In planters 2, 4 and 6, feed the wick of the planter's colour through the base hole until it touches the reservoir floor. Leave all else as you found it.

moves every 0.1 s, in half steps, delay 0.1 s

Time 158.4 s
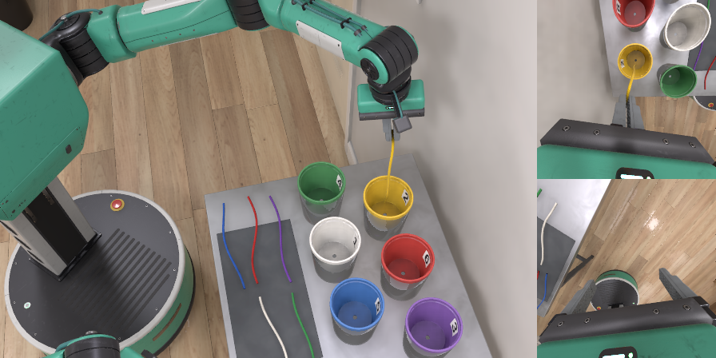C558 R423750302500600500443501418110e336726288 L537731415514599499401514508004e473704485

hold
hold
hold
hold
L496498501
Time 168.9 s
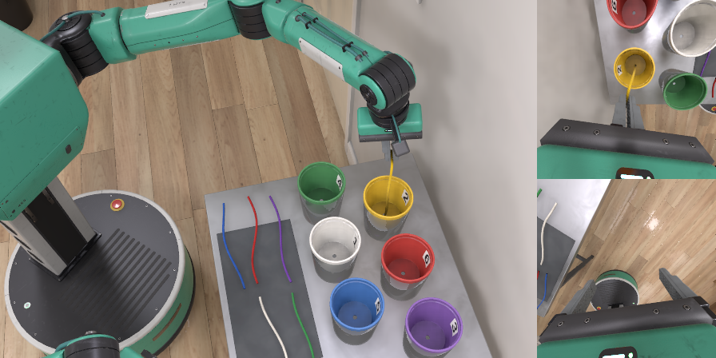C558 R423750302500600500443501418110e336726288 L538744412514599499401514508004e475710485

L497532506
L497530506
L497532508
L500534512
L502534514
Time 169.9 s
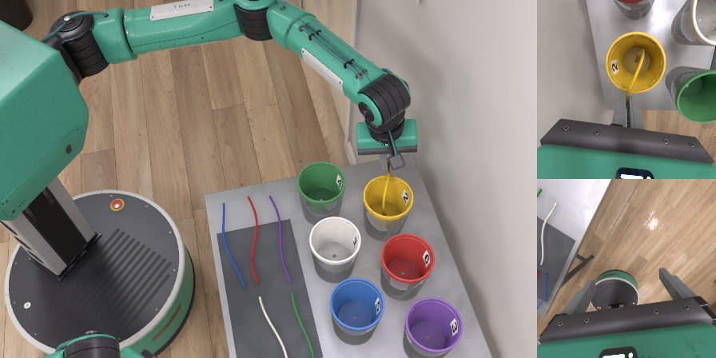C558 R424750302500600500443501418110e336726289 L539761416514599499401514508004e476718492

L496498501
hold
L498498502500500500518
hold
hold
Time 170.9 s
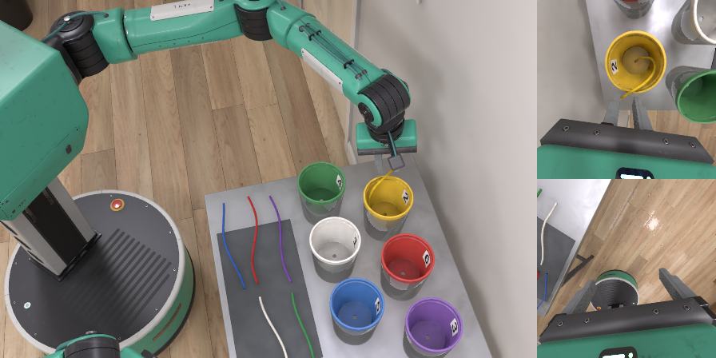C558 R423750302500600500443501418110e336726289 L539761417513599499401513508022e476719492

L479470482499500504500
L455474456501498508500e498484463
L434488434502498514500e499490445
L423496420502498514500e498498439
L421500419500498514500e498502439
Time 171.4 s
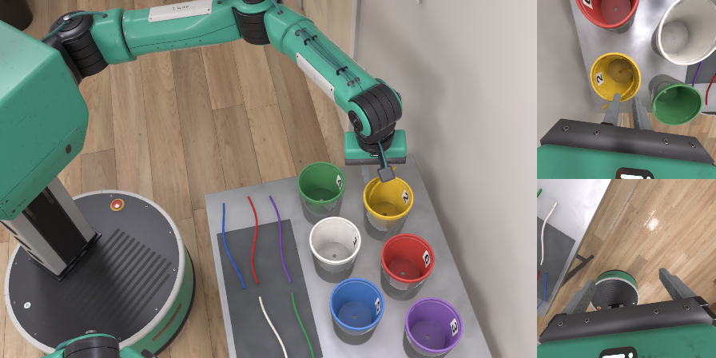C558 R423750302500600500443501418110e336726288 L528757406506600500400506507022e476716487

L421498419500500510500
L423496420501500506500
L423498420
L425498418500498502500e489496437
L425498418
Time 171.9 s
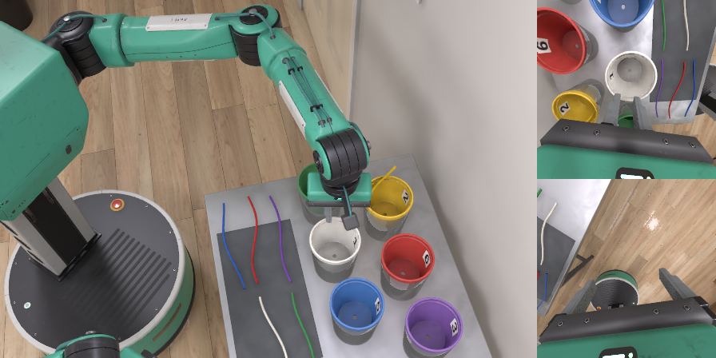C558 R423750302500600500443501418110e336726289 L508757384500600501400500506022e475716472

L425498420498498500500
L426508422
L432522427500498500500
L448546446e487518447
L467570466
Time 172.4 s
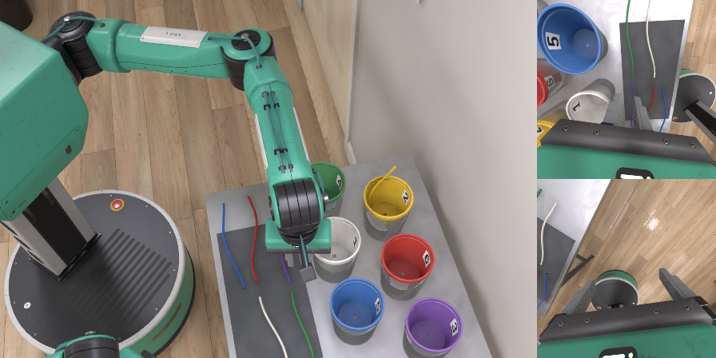C558 R423750302500600501443501418110e336726289 L490760364500600500400500504022e471716456

L486584487
L494586499
L499570504
L499548504
L500524502
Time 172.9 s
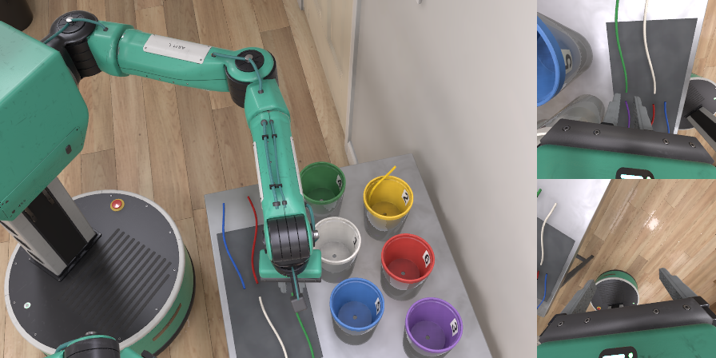C558 R423751302500600501443501418110e336726288 L487780361500600500400500504022e471726453

hold
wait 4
L501498504
hold
hold
hold
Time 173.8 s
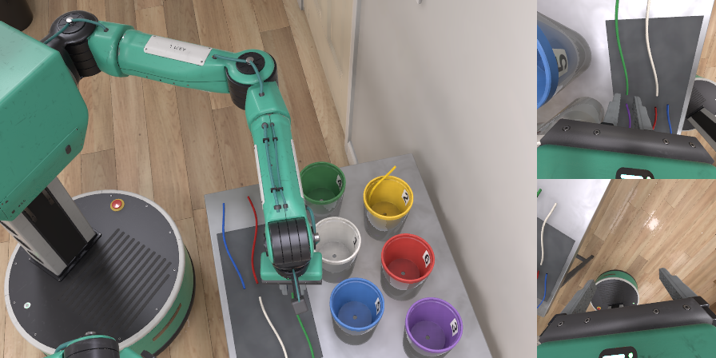C558 R423750302500600501443501418110e336726288 L487783361500600500400500504022e471728453

L498510502500496500500
L498524502500490500500e499510494
L498540502500488500500e497518491
L498544502500488500500e497522493
L498540502500492500500e497520495
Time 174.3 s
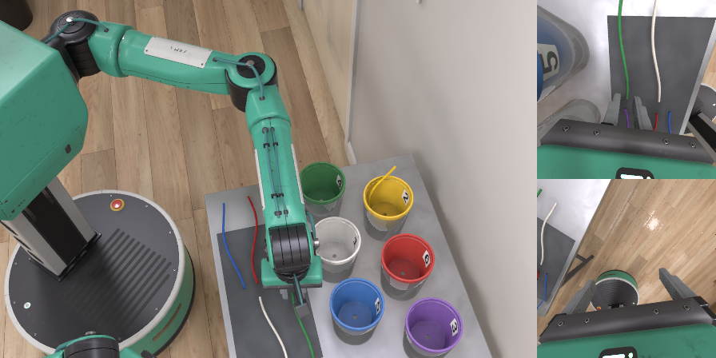C558 R423750302500600501443501418110e336726288 L487789361500600500400500498022e471730453

L500530502e497516493
L498520502e497516495
L498514502
hold
L500502502
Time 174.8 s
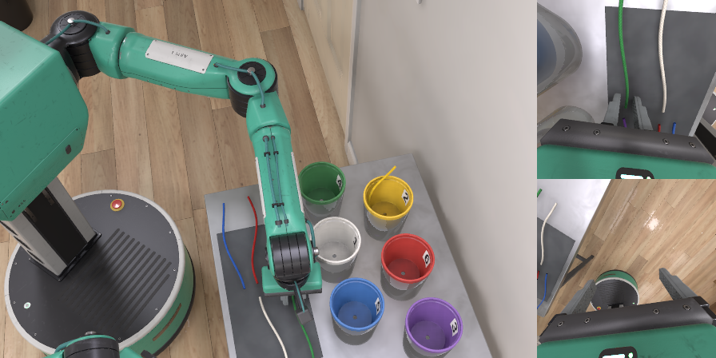C558 R423750302500600501443501418110e336726288 L487795361500600500400500495022e471734453

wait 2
L500498502500500500490
L500496502500500500478
hold
L499490504
L498466510
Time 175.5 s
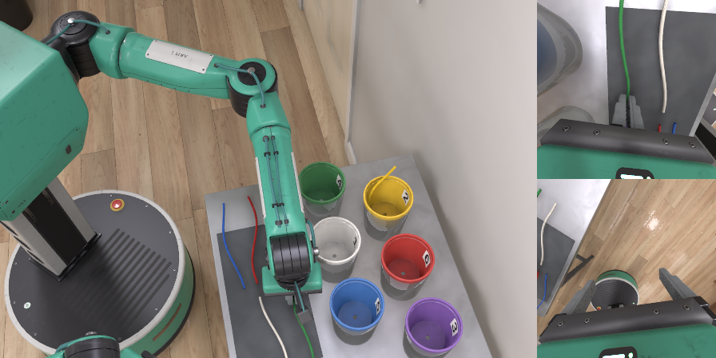C558 R423751302500600501443501418110e336726289 L487795361500600500400500495004e471734453

L497438516
L494412521
L492396525e505448519
L493388529e504444523
L493388529e501446518
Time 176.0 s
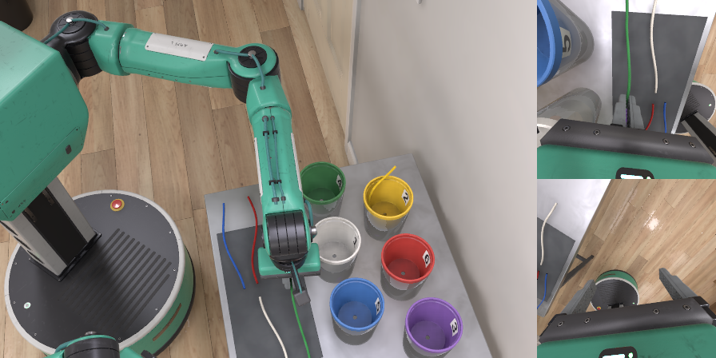C558 R423750302500600501443501418110e336726288 L486778364500600500400500495004e472725457

L496390526e498452514
L495396517e493454503
L497422504e491466492
L500452490e488476478
L503478480e489492472
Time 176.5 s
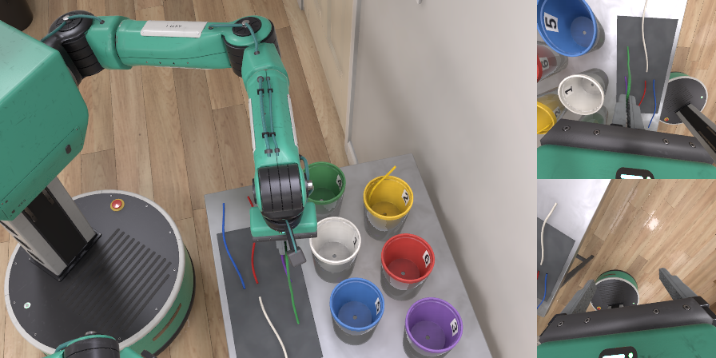C558 R423750302500600501443501418110e336726288 L485752369500600500400500495004e472712461

L504488478e489496470
L504492478
L504492478
L504492478
L504490478
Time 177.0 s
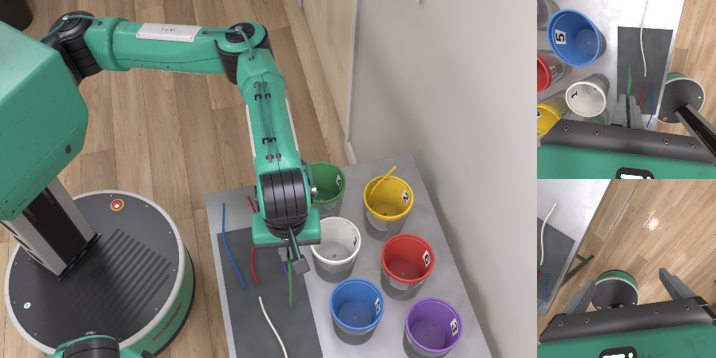C558 R423751302500600501443501418110e336726288 L486748363500600501400500495004e469710454

L503474484
L502452490
L499422496
L498398500
L499386504e466440472
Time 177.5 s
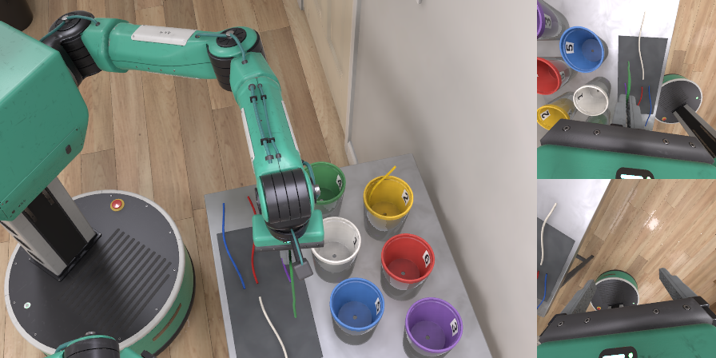C558 R423751302500600501443501418110e336726288 L487739359500600500400500495004e465705447

L499388504
L499404504
L498428502
L499460504
hold
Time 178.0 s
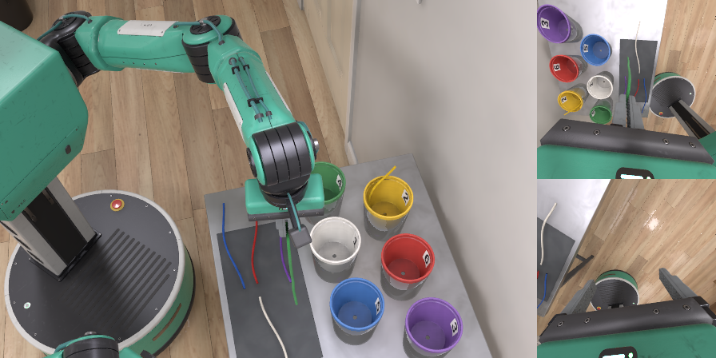C558 R423750302500600501443501418110e336726288 L487713359500600500400500495004e457692441

L499498504498500500500
hold
hold
hold
hold
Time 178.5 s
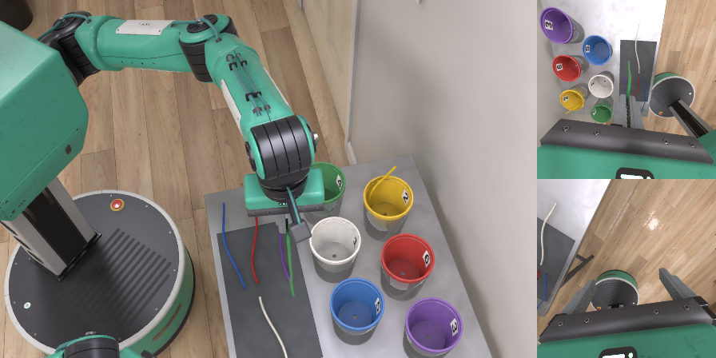C558 R423750302500600501443501418110e336726288 L487711359500600500400500495004e457691441

hold
L499500504
hold
hold
hold
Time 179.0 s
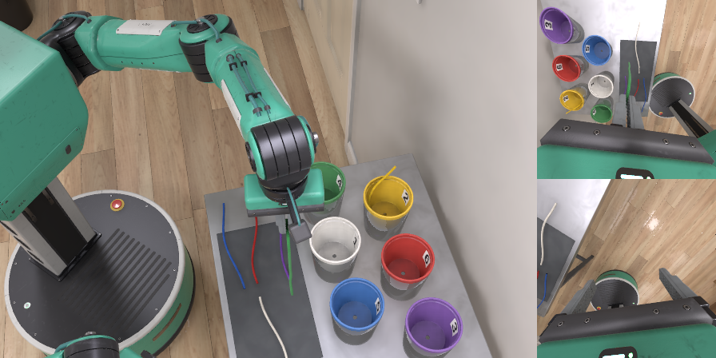C558 R423750302500600501443501418110e336726288 L487712359500600500400500495004e457691441

L499498508
L500498512
L501500518
L504500525
L506498536e513494531
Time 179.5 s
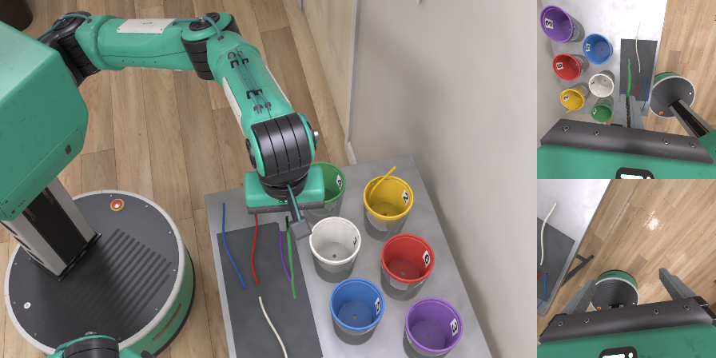C558 R423750302500600501443501418110e336726288 L488712360500600500400500495004e458691443

L508498548e517488544
L512496561e519484556
L514498569e517482566
L517498576e518488570
L518498582e518492574
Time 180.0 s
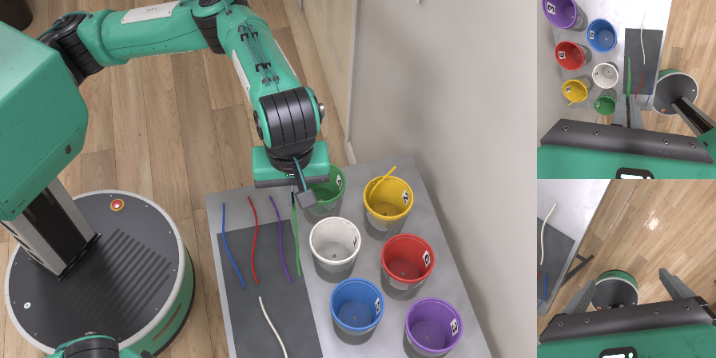C558 R423750302500600501443501418110e336726288 L491712373500600500400500495004e463688457

L519498589e513488577
L519498591e511494579
L519498591e511504575
L521500591e512510573
L519504589e506506570
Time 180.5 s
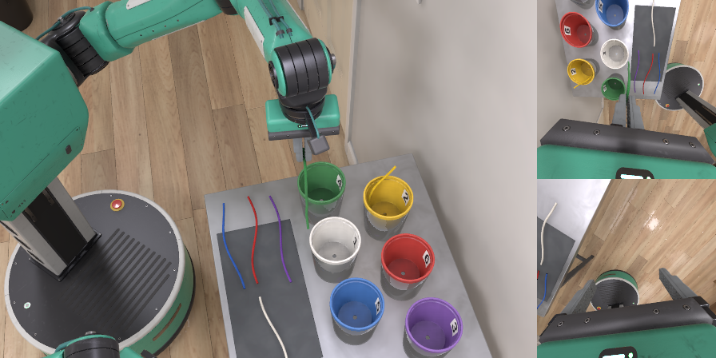C558 R423750302500600501443501418110e336726289 L496712395500600499400500495004e466686480

L518508584e498498569
L515512576e497500562
L513518567e501512555
L512528557e504522547
L510538548e505524539
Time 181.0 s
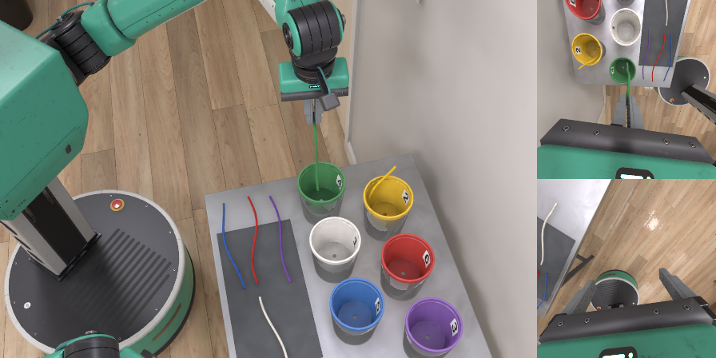C558 R423750302500600500443501418110e336726289 L501715416500600500400500495004e467687499

L506540536
L504540525
L502538514
L498534510
L499528506
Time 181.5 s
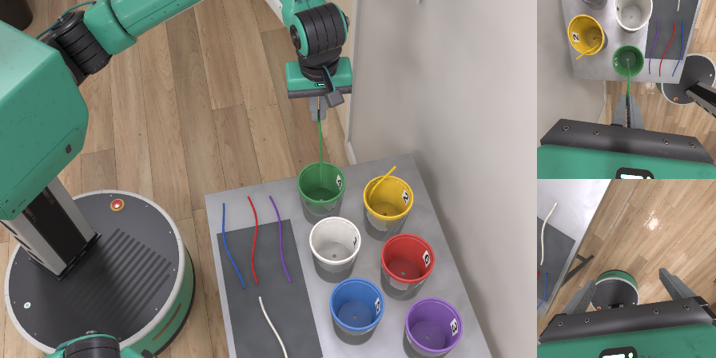C558 R424750302500600500443501418110e336726289 L503726424500600500400500495004e468693508

L500518502
L498512500
L496508499
hold
hold
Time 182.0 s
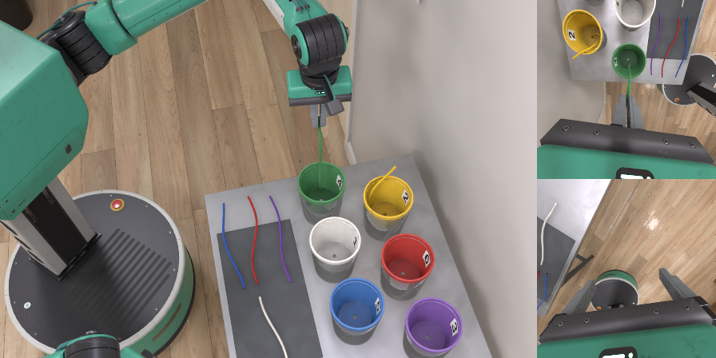C558 R424750302500600500443501418110e336726289 L503731425500600500400500495004e468696510

L498498502
hold
hold
hold
hold
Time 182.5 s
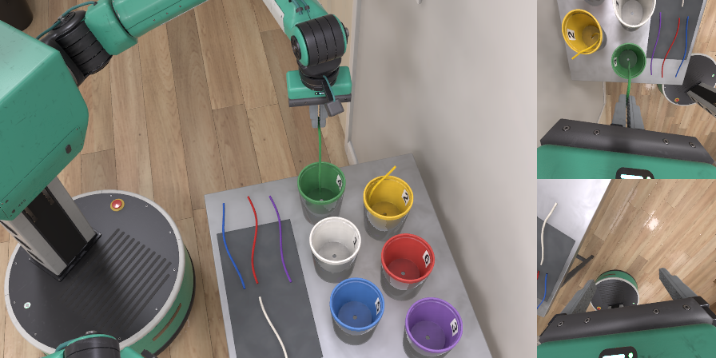C558 R423750302500600500443501418110e336726289 L503731425500600500400500495004e468696510

L498496500
hold
hold
hold
hold
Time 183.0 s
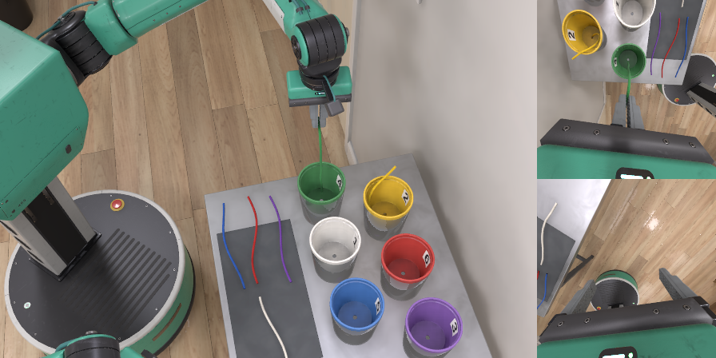C558 R423750302500600500443501418110e336726289 L503731425500600500400500495004e468696509

hold
hold
hold
hold
hold
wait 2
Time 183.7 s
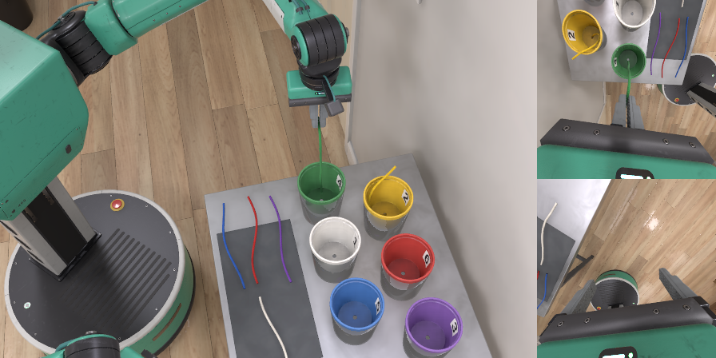C558 R423750302500600500443501418110e336726289 L503731425500600500400500495004e468696509

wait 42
L498500502
L498502502
L498502502
L498504502
L497506504
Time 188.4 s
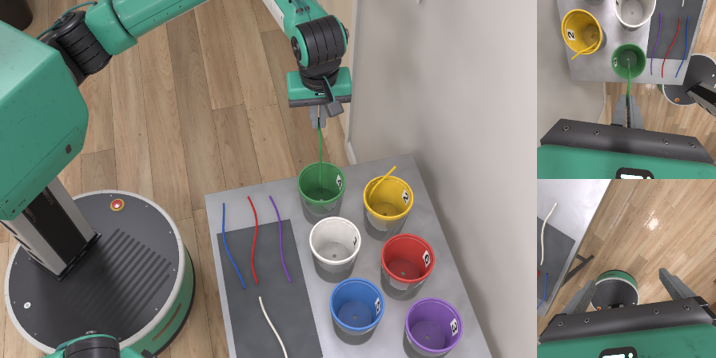C558 R424750302500600500443501418110e336726289 L503732425500600500400500495004e468696510

L497510504
L497510504
L498512502
L498512500
L498514500e501500494
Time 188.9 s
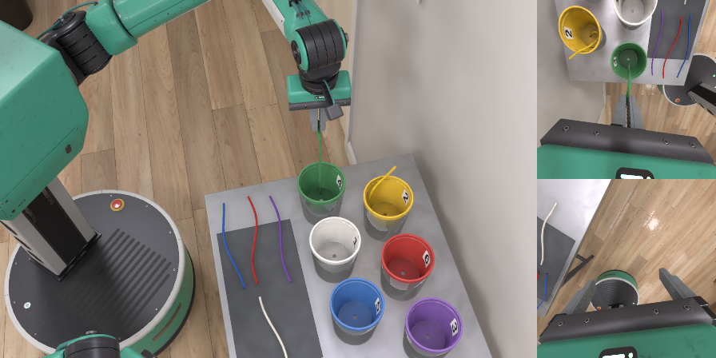C558 R423750302500600500443501418110e336726289 L503735425500600500400500495004e469698511

L498514498
L498512498
L499510496
L499510496
L499510496
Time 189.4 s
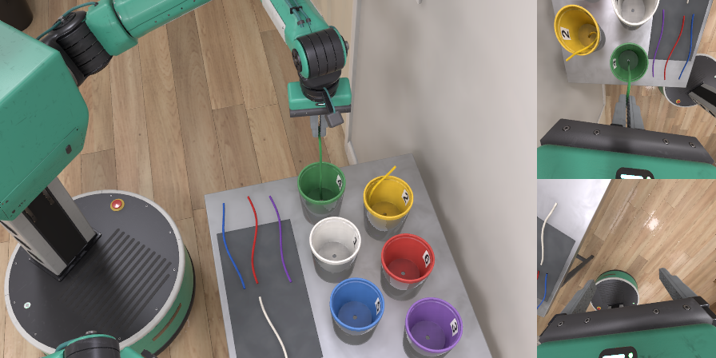C558 R423750302500600500443501418110e336726289 L504739424500600500400500495004e469698511

L498508498
L498506500
L498502500
L498502500
hold
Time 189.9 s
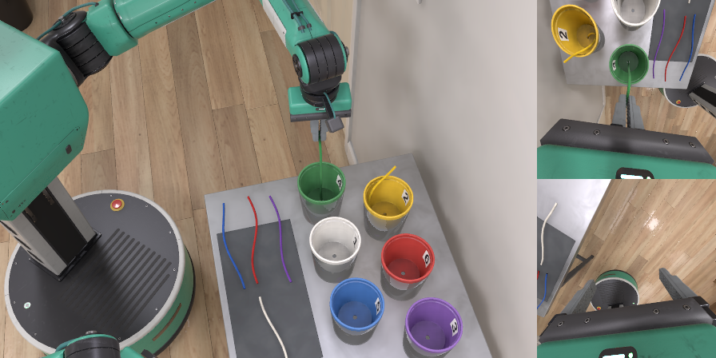C558 R424750302500600500443501418110e336726289 L504741424500600500400500495004e469699510

hold
hold
L498510502
L498522502
L497530504
L497532504
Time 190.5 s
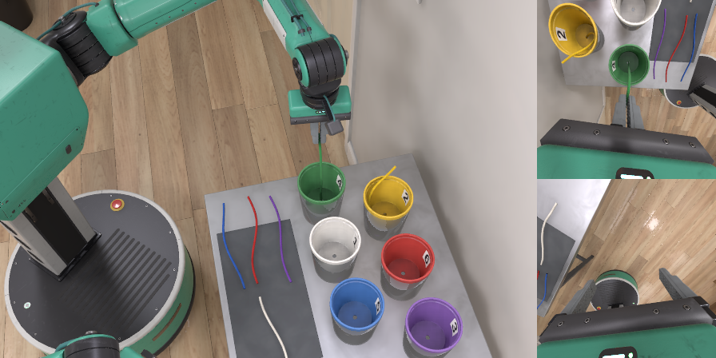C558 R423750302500600500443501418110e336726289 L504743424500600500400500495004e469700510

L497532506
L497532506
L497534508e502506502
L498536510e501508504
L498534510
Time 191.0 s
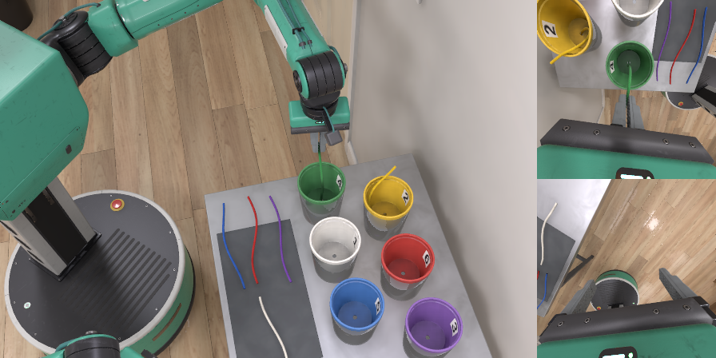C558 R424750302500600500443501418110e336726289 L503753425500600500400500495004e470704512

L498534512
L498530510
L498526510
L499514506
hold
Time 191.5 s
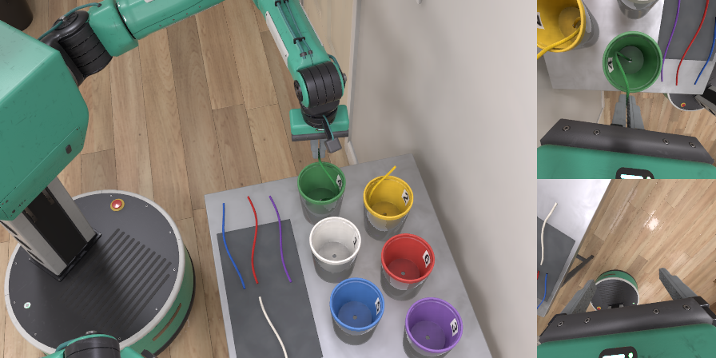C558 R423750302500600500443501418110e336726289 L504761427500600500400500495004e470707515

hold
hold
L498498500500500500518
hold
hold
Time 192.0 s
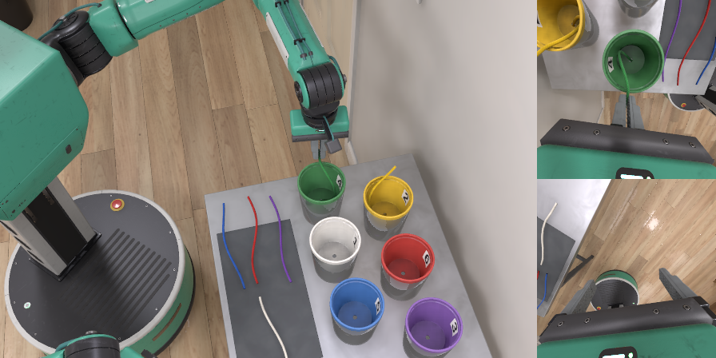C558 R423750302500600500443501418110e336726289 L504762427500600500400500495009e470708515

hold
hold
hold
hold
L492482501500498500500
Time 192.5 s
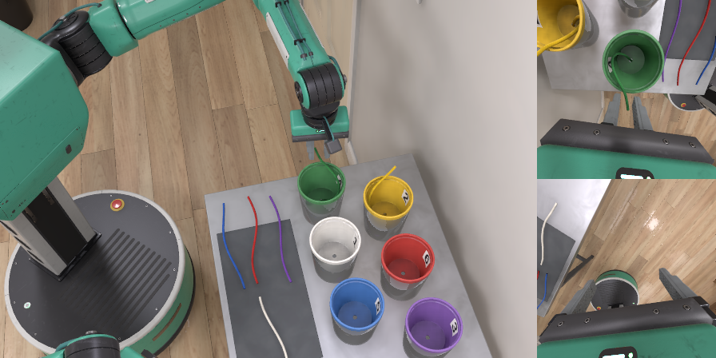C558 R424750302500600500443501418110e336726289 L504762427500600500400500495022e470708515

L480470499500496500500
L451472491500490500500
L423484487500484500500
L405492484500480500500e496484499
L401496483500478500500
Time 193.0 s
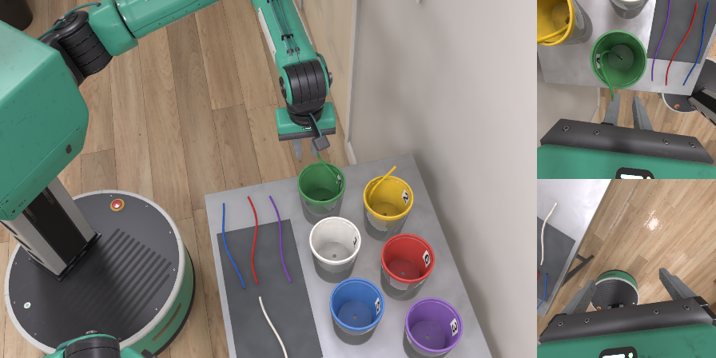C558 R423750302500600500443501418110e336726289 L495757426500600500401500488022e469706516

L400496482502478500500
L401500483500478500500
L413518485500480502500
L431540488500484502500
L461562493500490502500e509514485
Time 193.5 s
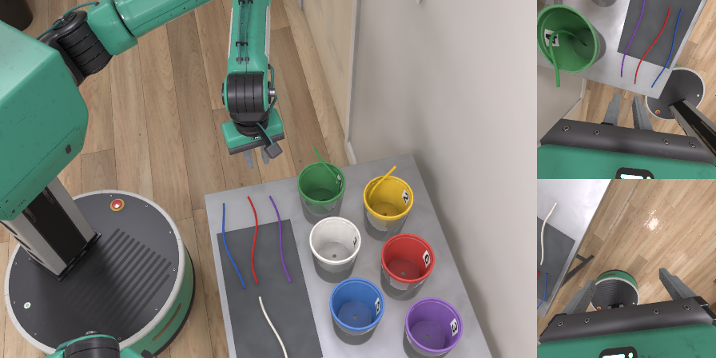C558 R423750302500600500443501418110e336726289 L470758421501600500405501469022e469703515

L484574499500494500500e508520489
L496580501500496500500e510530490
L498578502500496500500e510532488
L498562502
L498542502
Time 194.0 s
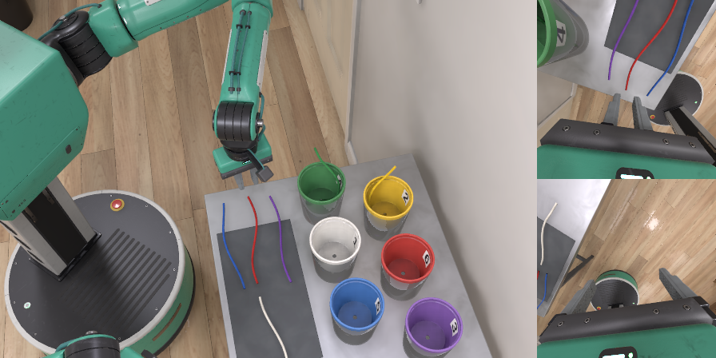C558 R424750302500600500443501418110e336726289 L465778420500600500407500463022e471708513

L500518500
L498504500
hold
L498498502
L500500502
